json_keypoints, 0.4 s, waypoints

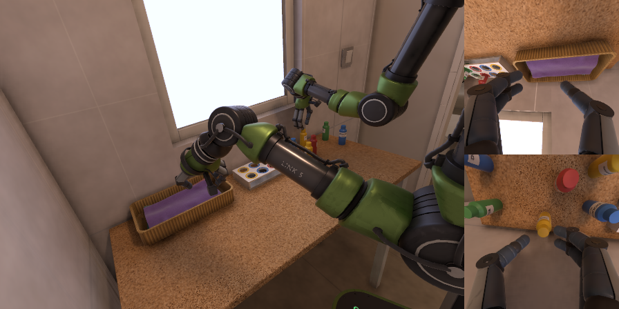R 479 -483 121, 1 -8 -100, 27 96 -8, 38, tips 0 -28 145, 12 27 146, -12 27 146. L 559 159 192, 44 -38 -82, 65 76 0, 60, tips 0 39 146, 12 -38 147, -12 -38 147. Base. Camera 189 519 517, 52 -72 -45, -84 -53 -13
{"right": {"points": [477.4, -472.4, 240.8, 471.0, -510.3, 123.5, 486.5, -454.9, 119.0], "thumb": [0.0, -27.6, 145.2], "index": [11.5, 27.0, 146.4], "middle": [-11.5, 27.3, 146.3]}, "left": {"points": [506.2, 204.2, 290.2, 584.7, 189.4, 192.2, 532.4, 128.8, 192.1], "thumb": [0.0, 39.2, 145.8], "index": [11.5, -37.9, 146.8], "middle": [-11.5, -38.0, 146.5]}, "base": [0.0, 0.0, 0.000]}

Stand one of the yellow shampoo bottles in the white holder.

{"right": {"points": [470.0, -479.4, 216.0, 471.1, -508.1, 96.8, 484.9, -459.2, 95.9], "thumb": [0.0, -23.6, 144.8], "index": [11.5, 23.5, 146.0], "middle": [-11.5, 23.8, 145.9]}, "left": {"points": [506.0, 204.1, 290.3, 584.6, 189.0, 192.5, 532.6, 129.2, 192.0], "thumb": [0.0, 39.4, 145.8], "index": [11.5, -38.3, 146.8], "middle": [-11.5, -37.5, 146.5]}, "base": [-0.7, -0.5, 0.000]}
